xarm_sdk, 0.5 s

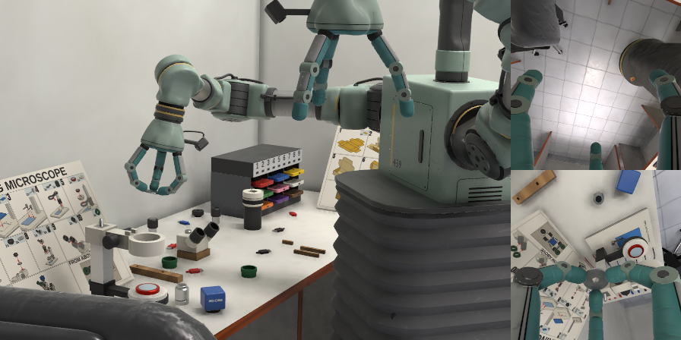R 560 -205 248, 23 6 -97, 23 97 12, 27, tips 0 -21 132, 19 10 132, -18 11 133. L 418 426 506, 0 0 -100, 0 -100 0, 142, tips 0 82 147, 71 -41 147, -71 -41 147. Base. Camera 820 1384 638, -28 -94 -21, -96 28 2
right.set_servo_cartesian([560.1, -205.1, 248.4, 173.1, 12.1, 165.0])
right.set_gripper_position(159)
right.move_thumb(0.0, -21.0, 132.4)
right.move_index(19.1, 10.0, 132.2)
right.move_middle(-18.4, 10.7, 132.7)
left.set_servo_cartesian([418.4, 426.1, 506.5, 179.9, 0.1, 0.0])
left.set_gripper_position(850)
left.move_thumb(0.0, 82.0, 146.6)
left.move_index(71.1, -41.1, 146.5)
left.move_middle(-71.1, -41.0, 146.5)
base.move(0.0, 0.0, 0.0)

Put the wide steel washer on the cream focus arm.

right.set_servo_cartesian([568.7, -213.0, 241.0, 172.9, 11.5, 164.9])
right.set_gripper_position(69)
right.move_thumb(0.0, -17.0, 129.4)
right.move_index(16.1, 8.0, 131.2)
right.move_middle(-15.4, 7.7, 130.8)
left.set_servo_cartesian([429.5, 415.3, 505.9, 180.4, 0.7, 0.0])
base.move(57.9, -71.5, 11.8)
